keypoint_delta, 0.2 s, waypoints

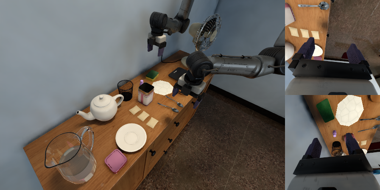R 93 383 772, 0 100 0, 72 0 -70, 72. L 209 420 410, 0 100 0, 74 0 -67, 94. Base. Camera 1418, 3 70 71, 100 -4 0

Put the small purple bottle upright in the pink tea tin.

R469532470519500488481500513 L500500500
